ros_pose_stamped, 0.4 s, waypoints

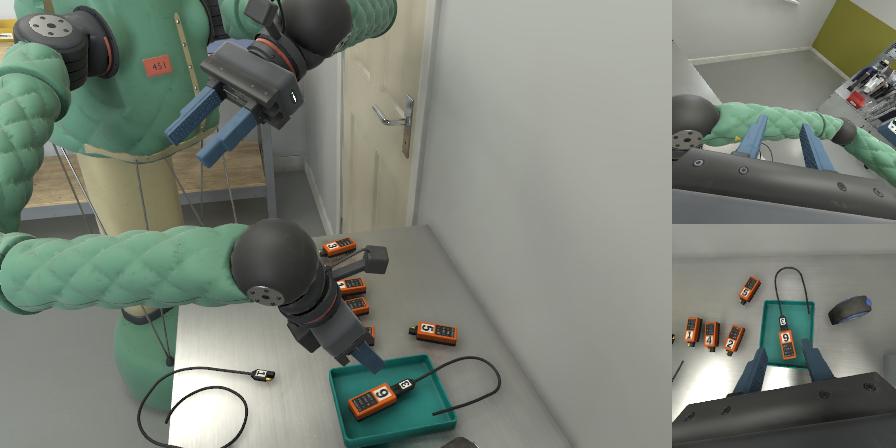R 956 -425 138, 26 45 -85, 87 -48 1, 48. L 768 -487 399, -19 -85 -48, -98 12 17, 46. Camera 1176 -825 629, -46 70 -55, 83 55 0
right_pose: {position: {x: 0.9555, y: -0.4249, z: 0.1376}, orientation: {x: -0.829, y: -0.490, z: -0.235, w: 0.133}}
right_gripper: {position: 0.0477}
left_pose: {position: {x: 0.7677, y: -0.4867, z: 0.3994}, orientation: {x: 0.602, y: -0.616, z: 0.278, w: 0.425}}
left_gripper: {position: 0.0457}

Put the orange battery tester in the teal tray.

finished: true
